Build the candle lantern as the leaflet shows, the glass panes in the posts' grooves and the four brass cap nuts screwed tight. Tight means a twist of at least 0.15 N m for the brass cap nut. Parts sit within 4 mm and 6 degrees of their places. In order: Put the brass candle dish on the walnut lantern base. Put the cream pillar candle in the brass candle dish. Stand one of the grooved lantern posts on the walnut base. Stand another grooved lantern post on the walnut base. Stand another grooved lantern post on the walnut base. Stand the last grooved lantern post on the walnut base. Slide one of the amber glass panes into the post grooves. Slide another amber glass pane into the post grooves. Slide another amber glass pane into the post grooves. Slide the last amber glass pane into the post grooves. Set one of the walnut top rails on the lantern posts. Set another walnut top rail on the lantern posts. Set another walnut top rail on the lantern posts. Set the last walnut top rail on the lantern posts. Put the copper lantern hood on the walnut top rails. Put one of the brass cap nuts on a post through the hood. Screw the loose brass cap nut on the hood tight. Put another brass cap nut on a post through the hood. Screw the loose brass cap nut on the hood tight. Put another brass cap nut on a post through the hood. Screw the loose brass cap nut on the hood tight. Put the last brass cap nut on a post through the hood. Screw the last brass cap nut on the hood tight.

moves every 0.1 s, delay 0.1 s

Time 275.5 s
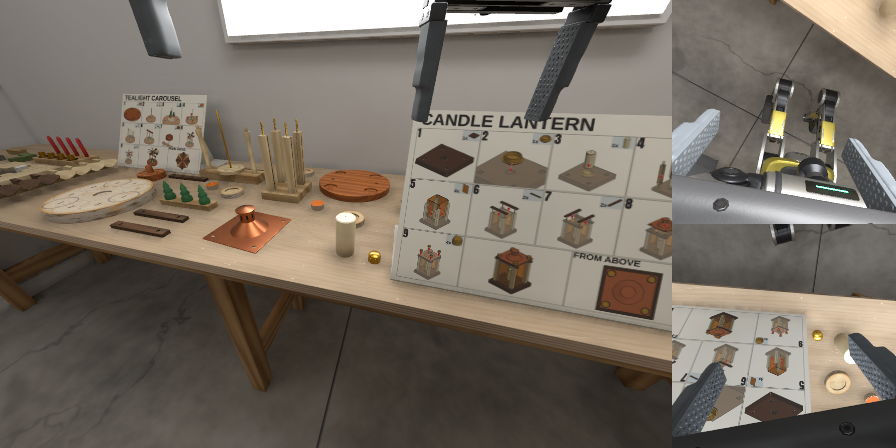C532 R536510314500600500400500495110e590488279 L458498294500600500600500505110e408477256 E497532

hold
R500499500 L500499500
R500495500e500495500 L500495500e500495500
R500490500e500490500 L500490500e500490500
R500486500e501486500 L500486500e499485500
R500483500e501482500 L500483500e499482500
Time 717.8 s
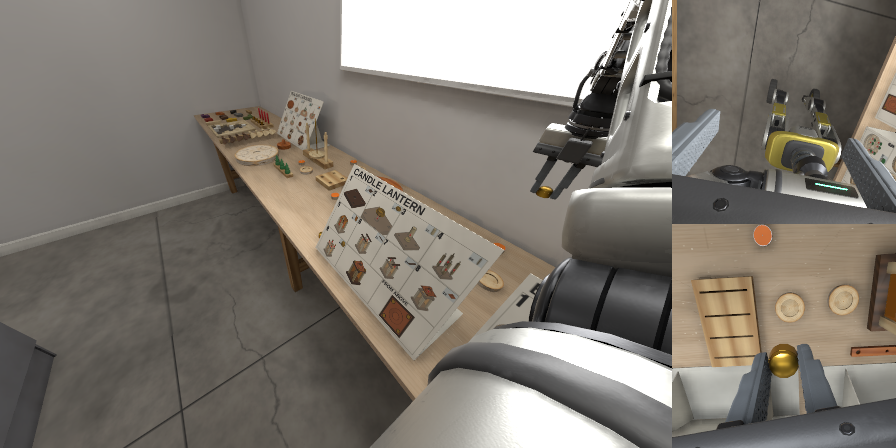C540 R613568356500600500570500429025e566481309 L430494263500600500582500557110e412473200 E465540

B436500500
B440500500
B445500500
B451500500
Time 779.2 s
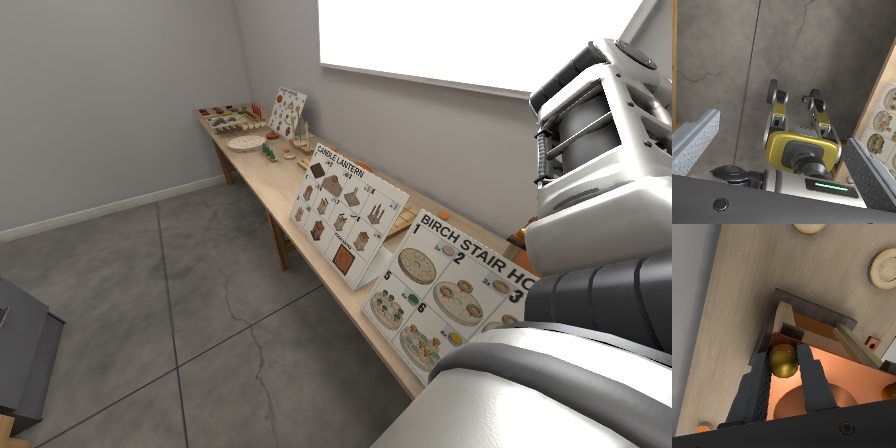C540 R645586336500600500446500416025e575515329 L430494263500600500582500557110e410473203 E465540

R501500500500554500500
R501500500500554500500
R501500500500554500500
R500500500500554500500
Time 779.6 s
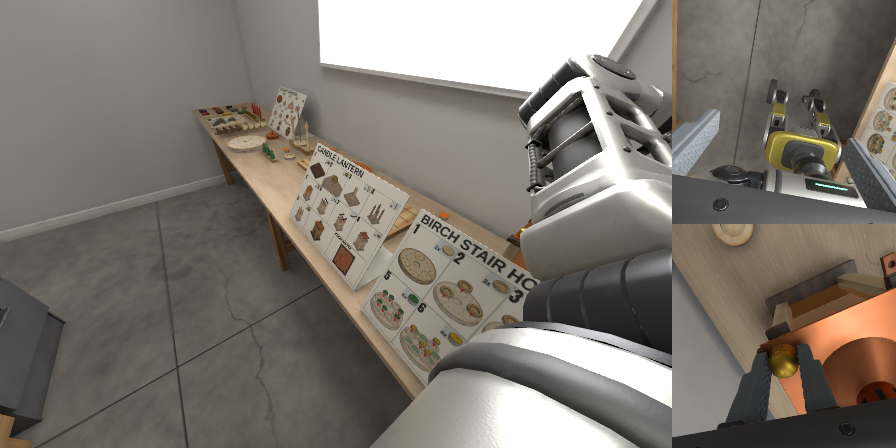C540 R645586336500600500402500480025e574518330 L430494263500600500582500557110e410473203 E465540

R500501500500554500500
R500501500500554500500
R500500500500554500500
R500500500500555500500
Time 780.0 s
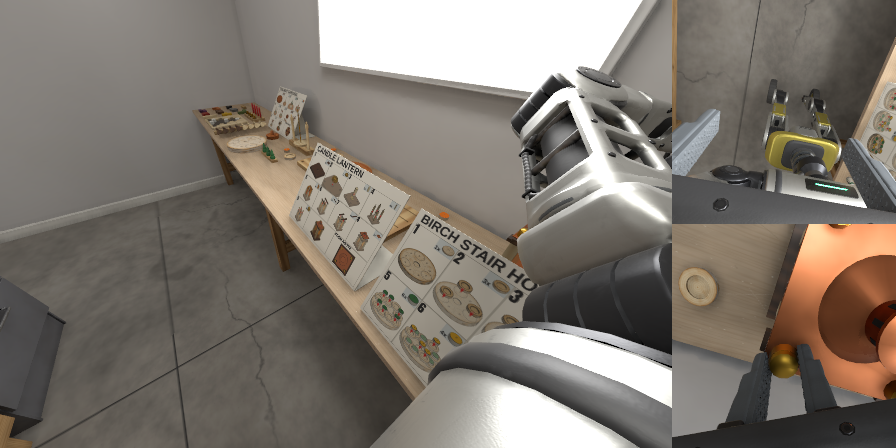C540 R645586336500600500418500557025e573521331 L430494263500600500582500557110e410473203 E465540

R500500500500555500500
R500500500500550500500
R500500500500531500500
R500500500500512500500
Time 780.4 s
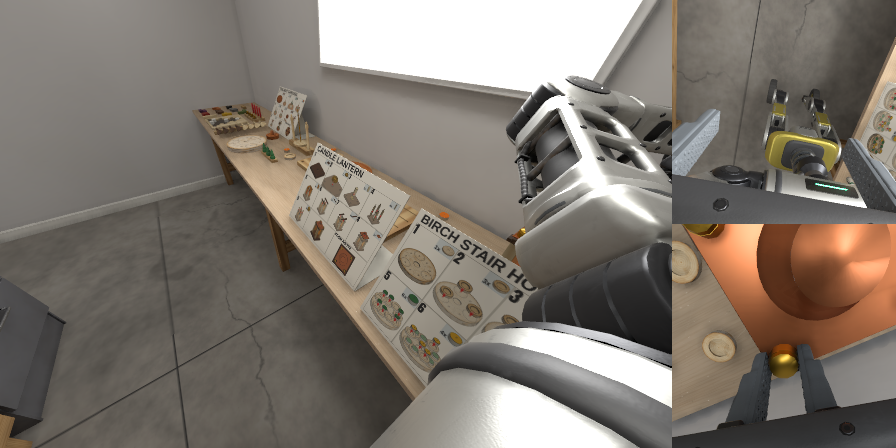C540 R645586336500600500471500596025e573523332 L430494263500600500582500557110e410473203 E465540

hold
hold
R500501500500499500515
R500501500500500500509
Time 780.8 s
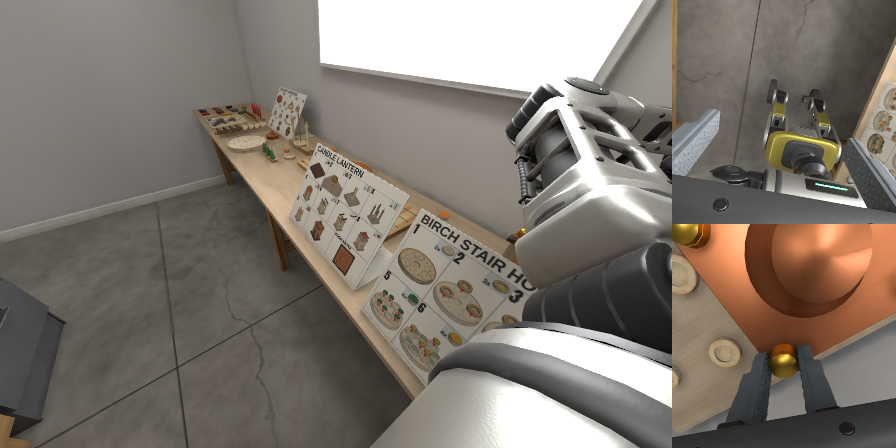C540 R645586336500600500473500596040e573523332 L430494263500600500582500557110e410473203 E465540

R500500500500500500500
hold
R500500500500496500500
R500500500500478500500
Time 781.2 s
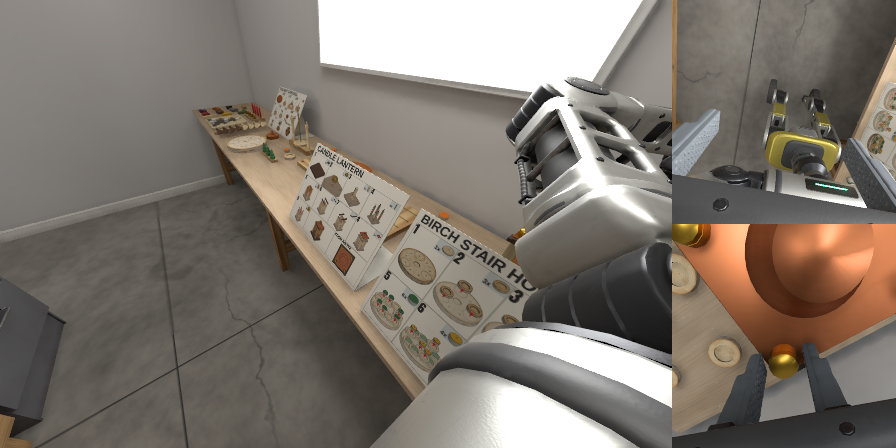C540 R645586336500600500471500596034e573523332 L430494263500600500582500557110e410473203 E465540

R500500500500458500500
R500500500500449500500
R500500500500447500500
R500500500500446500500
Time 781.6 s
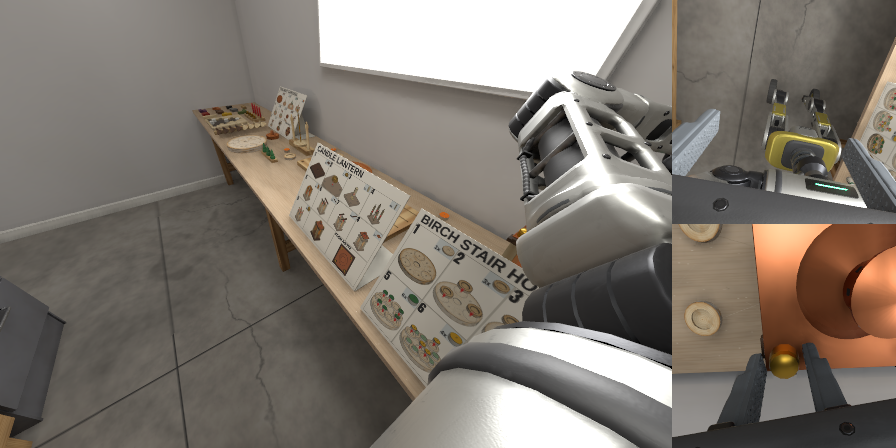C540 R645586336500600500417500555034e574521331 L430494263500600500582500557110e410473203 E465540

R500500500500447500500
R500500500500447500500
R500500500500447500500
R500500500500447500500
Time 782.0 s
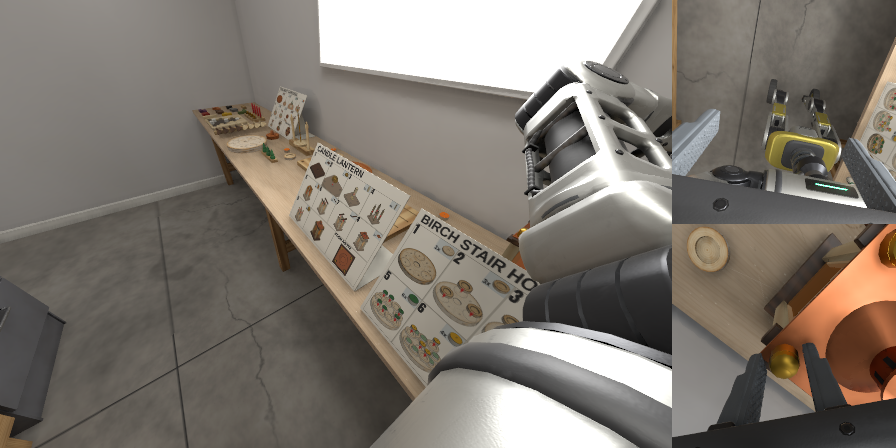C540 R645586336500600500402500479034e574518330 L430494263500600500582500557110e410473203 E465540

R500500500500447500500
R500500500500446499500
R500500500500446500500
R500499500500447500500
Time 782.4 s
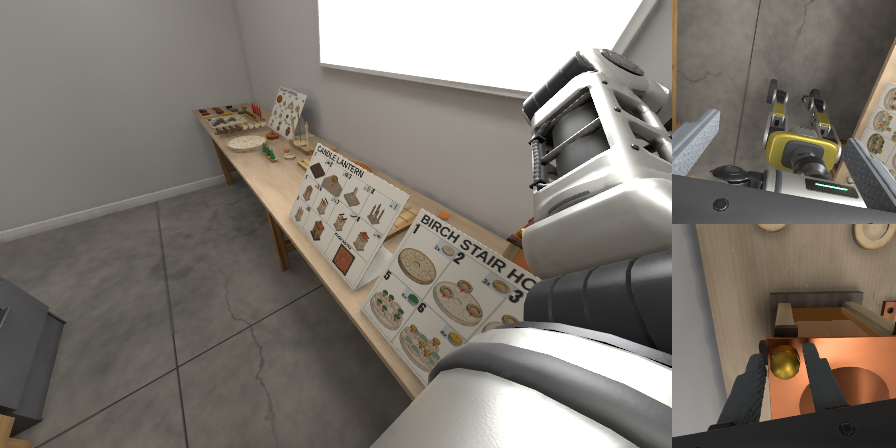C540 R645586336500600500447500415034e575516329 L430494263500600500582500557110e410473203 E465540

R500500500500447500500
R500500500500447500500
R500500500500447500500
R500500500500447499500
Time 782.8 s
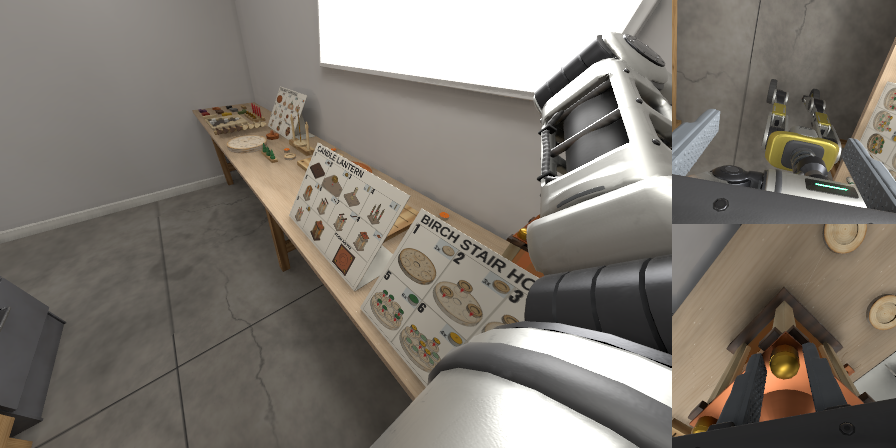C540 R645586336500600500523500403034e576513328 L430494263500600500582500557110e410473203 E465540

R500500500500447500500
R500500500500447500500e505488493
R500500500500446500500
R500500500500446500500
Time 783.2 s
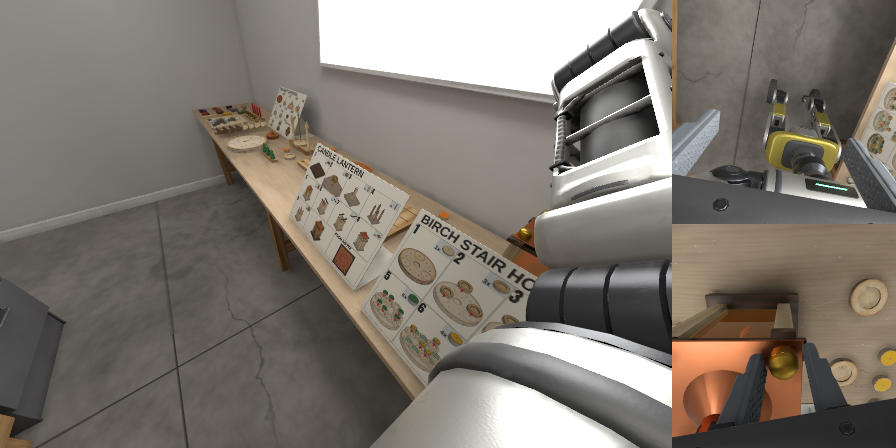C540 R645586336500600500586500449034e577508325 L430494263500600500582500557110e409473203 E465540

R500500500500447500500
R500500500500447500500
R500500500500447500500
R500499500500447500500
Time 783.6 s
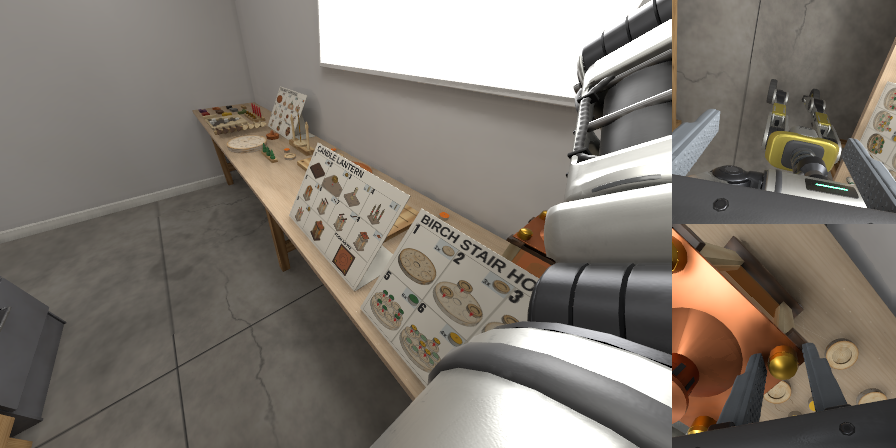C540 R645586336500600500597500525034e580504322 L430494263500600500582500557110e409473203 E465540

R500499500500447500500
R500500500500447500500
R500500500500447500500
R500500499500447500500
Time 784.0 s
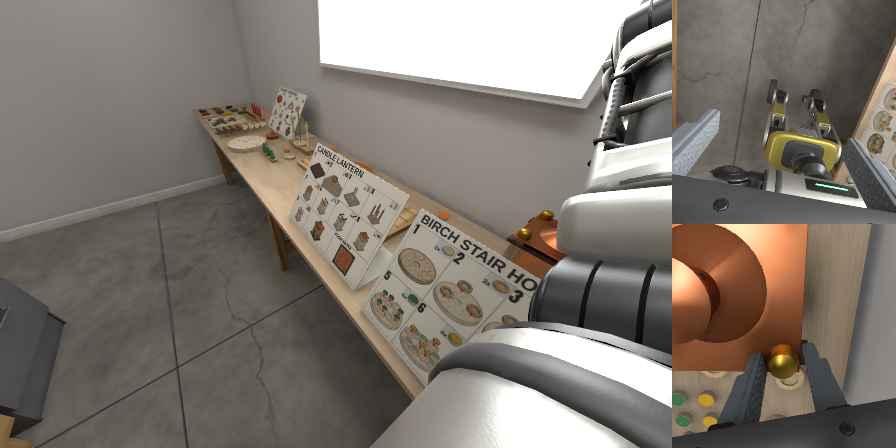C540 R645586336500600500550500587034e582500318 L430494263500600500582500557110e409473203 E465540

R500500500500450500500
R500500500500469500500
R500500500500489500500
hold
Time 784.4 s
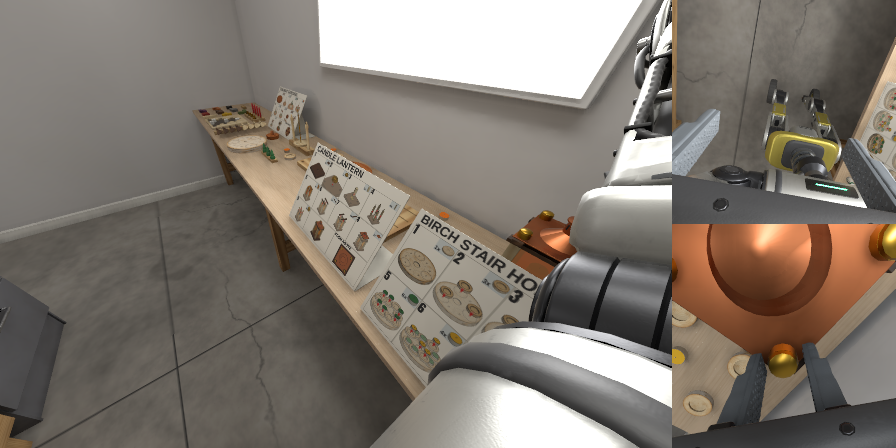C540 R645586336500600500504500600034e584498315 L430494263500600500582500557110e409473203 E465540

hold
R500500500500500500466
hold
hold
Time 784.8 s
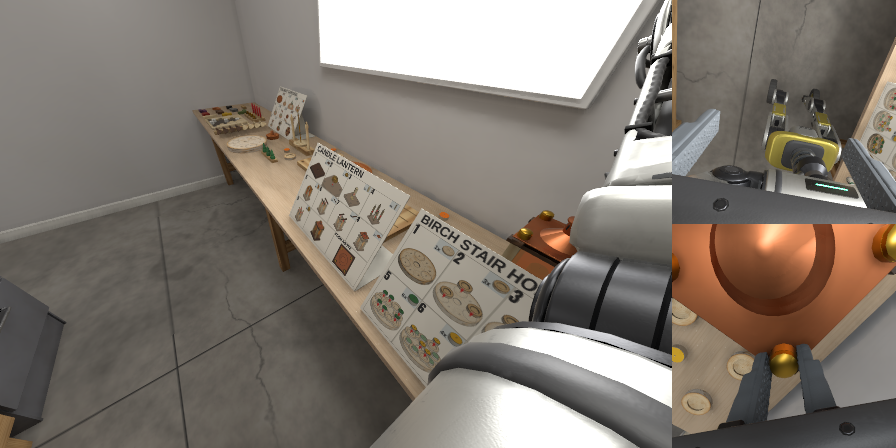C540 R645586336500600500504500600025e584498315 L430494263500600500582500557110e410473203 E465540

hold
R500500500500504500500
R500500500500523500500
R500500500500542500500
R500500500500551500500
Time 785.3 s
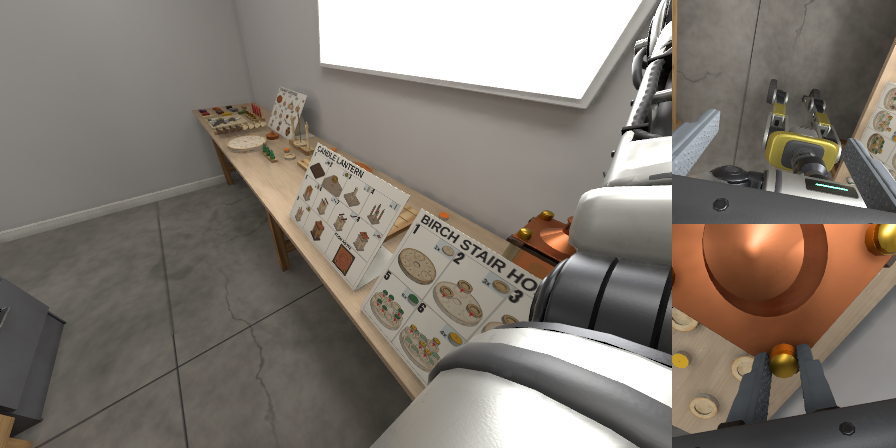C540 R645586336500600500526500596025e583499317 L430494263500600500582500557110e409473203 E465540

R500500500500553500500
R500500500500553500500
R500500501500553500500
R500500501500553500500
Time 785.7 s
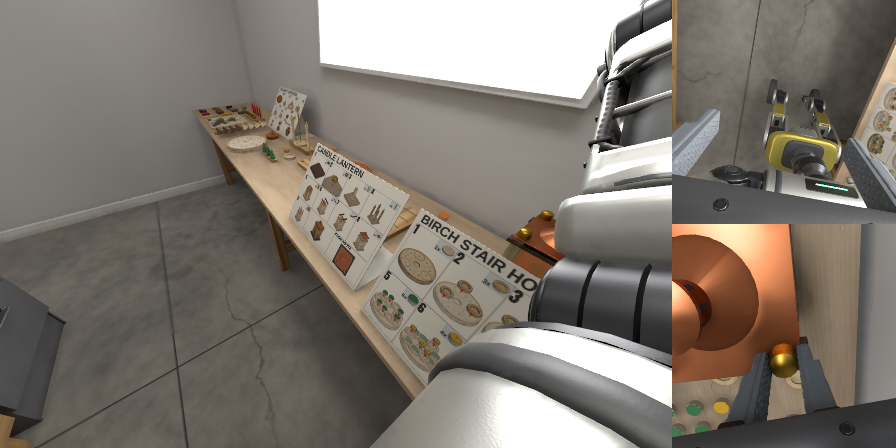C540 R645586336500600500587500549025e580503321 L430494263500600500582500557110e410473203 E465540

R500500501500553500500
R500500501500554500500
R500500501500554500500
R500500501500553500500
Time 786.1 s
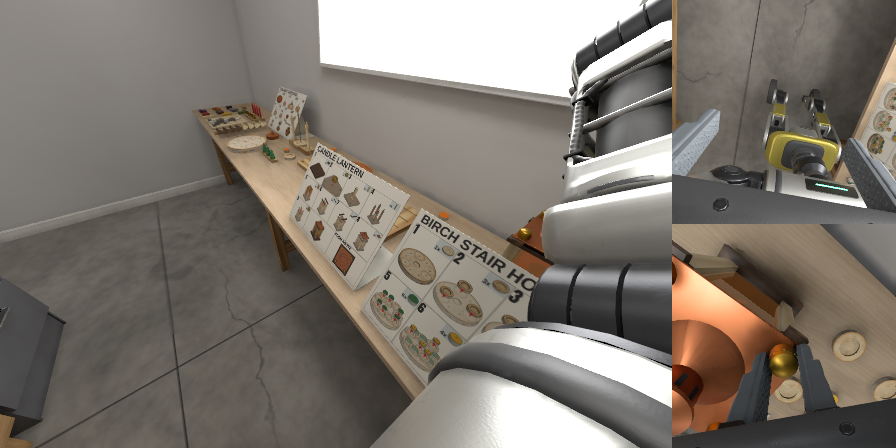C540 R645586336500600500596500472025e578507325 L430494263500600500582500557110e410473203 E465540

R501500500500553500500
R501500500500553500500
R501500500500553500500
R501500500500553500500
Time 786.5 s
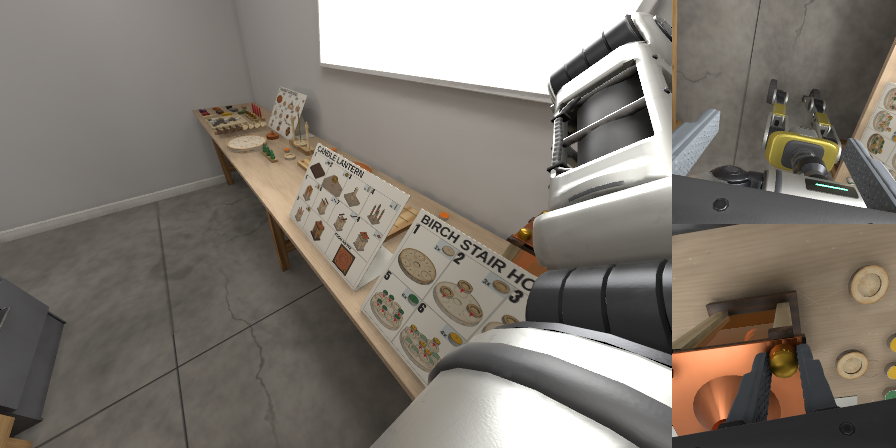C540 R645586336500600500547500412025e576511327 L430494263500600500582500557110e410473203 E465540

R501500500500553500500
R501500500500554499500
R501500500500554499500
R501500500500553500500
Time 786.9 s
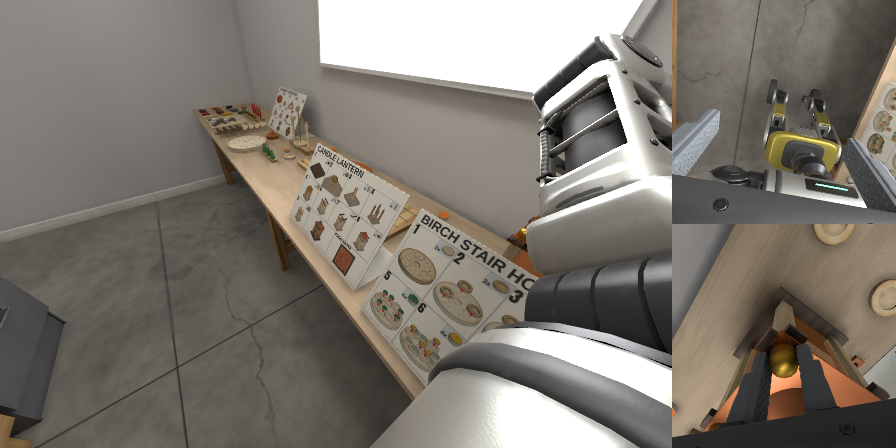C540 R645586336500600500470500405025e575515329 L430494263500600500582500557110e410473203 E465540

R501500500500553500500
R501500500500553500500
R501500500500553500500
R501500500500554500500
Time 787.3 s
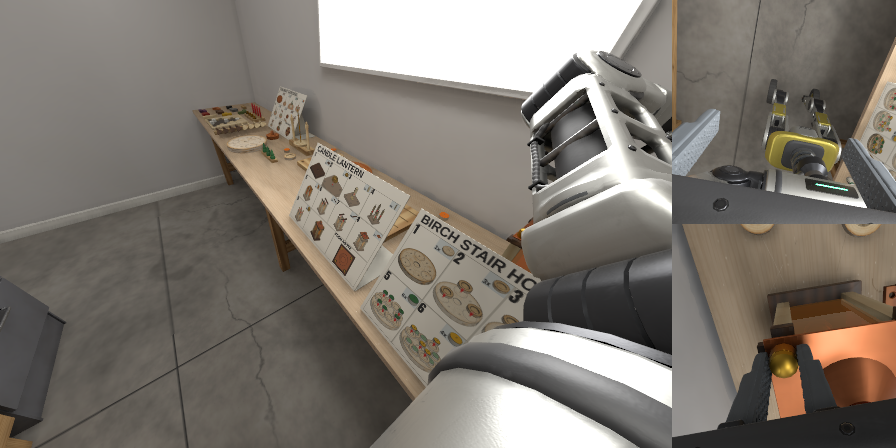C540 R645586336500600500411500454025e574518330 L430494263500600500582500557110e410473203 E465540

R500500500500554500500
R500500500500553500500
R500500500500553500500
R500500500500553500500
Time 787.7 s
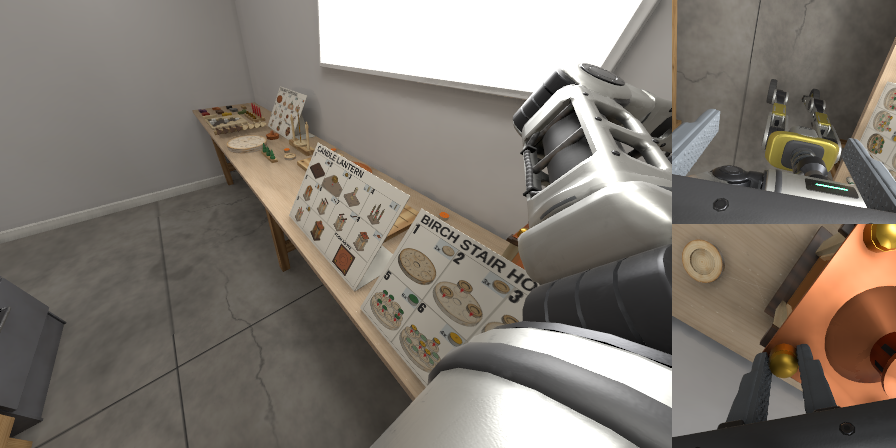C540 R645586336500600500405500532025e573521331 L430494263500600500582500557110e409473203 E465540

R500500500500553500500
R500500500500554500500
R500500500500550500500
R500500500500531500500
